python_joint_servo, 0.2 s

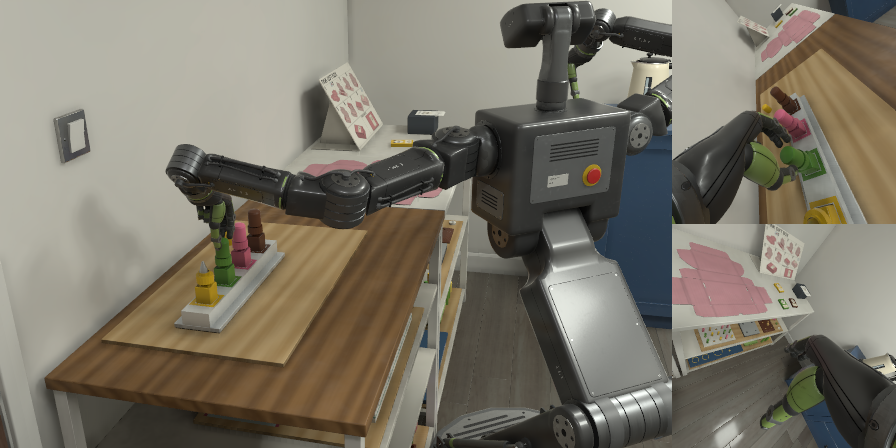R joints -1 114 33 122 -78 74 -136, 382 -305 314, 0 0 -100, 100 0 0, 96, tips 15 -12 123, 21 106 124, 4 106 125, -13 107 122, -28 104 102. L joints 99 116 -81 59 117 -98 -80, 145 703 150, 4 -1 -100, -88 48 -4, 36, tips 15 -21 124, 24 -72 125, 6 -72 125, -10 -42 57, -22 -41 51. Torso joints 342. Base. Camera -1220 925 707, 88 -31 -36, -34 -94 -3
right.servo_j([-0.019, 1.992, 0.575, 2.123, -1.353, 1.290, -2.371])
right.gripper.move(0.096)
right.move_thumb(0.015, -0.012, 0.123)
right.move_index(0.021, 0.106, 0.124)
right.move_middle(0.004, 0.106, 0.125)
right.move_ring(-0.013, 0.107, 0.122)
right.move_little(-0.028, 0.104, 0.102)
left.servo_j([1.736, 2.024, -1.419, 1.037, 2.037, -1.702, -1.396])
left.gripper.move(0.036)
left.move_thumb(0.015, -0.021, 0.124)
left.move_index(0.024, -0.072, 0.125)
left.move_middle(0.006, -0.072, 0.125)
left.move_ring(-0.010, -0.042, 0.057)
left.move_little(-0.022, -0.041, 0.051)
torso.move(0.342)
base.move(0.000, 0.000, 0.000)

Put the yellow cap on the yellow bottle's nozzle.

right.servo_j([-0.020, 1.992, 0.574, 2.122, -1.354, 1.289, -2.372])
left.servo_j([1.704, 1.983, -1.337, 1.049, 2.024, -1.716, -1.313])
left.gripper.move(0.042)
left.move_thumb(0.015, -0.018, 0.124)
left.move_index(0.024, -0.074, 0.125)
left.move_middle(0.006, -0.075, 0.125)
left.move_ring(-0.010, -0.040, 0.062)
left.move_little(-0.021, -0.039, 0.056)
